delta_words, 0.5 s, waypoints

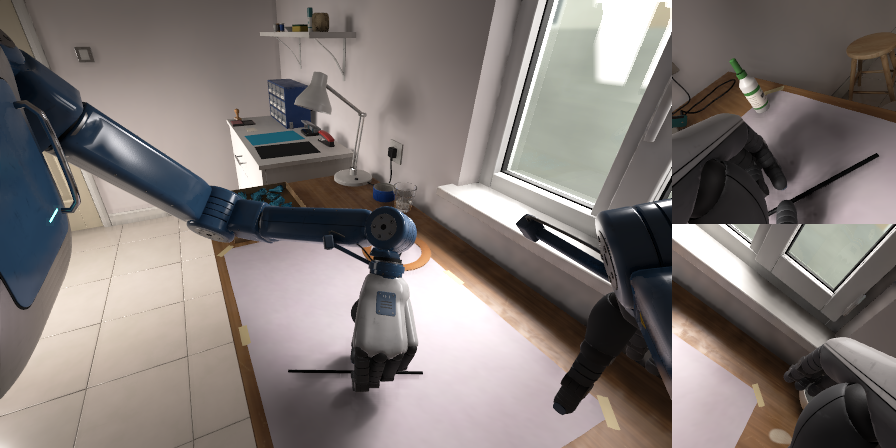R 356 384 270, 0 100 0, 91 0 41, 136, tips 21 -15 175, 30 148 177, 6 149 178, -18 150 173, -40 147 146. L 41 557 401, -17 99 0, 1 0 100, 5, tips 24 -47 155, 25 -85 157, 9 -62 105, -14 -57 94, -30 -55 85. Camera 566, 0 50 86, 100 0 0

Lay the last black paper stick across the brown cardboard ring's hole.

R right 0 tipaway 0 L down 13 close 1t500501500i500500500m500500500r500500500l501500500
